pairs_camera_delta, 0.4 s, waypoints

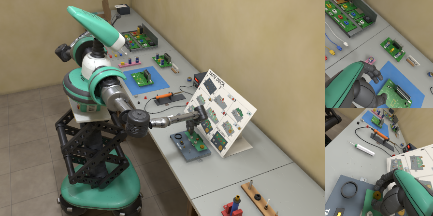R 150 121 1603, -3 80 60, -11 -60 80, 21, tips 15 28 124, 24 63 125, 6 64 125, -10 40 66, -22 39 59. L -243 -431 2078, 58 81 -5, -20 8 -98, 32, tips 15 -24 124, 24 -70 125, 6 -70 125, -10 -40 66, -21 -39 60. Base. Camera 1096, 2 -80 -60

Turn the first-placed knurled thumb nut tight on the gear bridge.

R: position x=+0 y=+0 z=+0 grip=-5 thumb thumb_x=+0 thumb_y=-1 thumb_z=+0 index index_x=+0 index_y=-4 index_z=+0 middle middle_x=+1 middle_y=-7 middle_z=+0 ring ring_x=+0 ring_y=+0 ring_z=+0 little little_x=+1 little_y=+0 little_z=+0 | L: position x=+0 y=+0 z=+0 grip=-1 thumb thumb_x=+0 thumb_y=+1 thumb_z=+0 index index_x=+0 index_y=+0 index_z=+0 middle middle_x=+0 middle_y=+1 middle_z=+0 ring ring_x=+0 ring_y=+0 ring_z=-1 little little_x=+0 little_y=+0 little_z=+0 | base forward=+0 left=+0 turn_left=+0.0
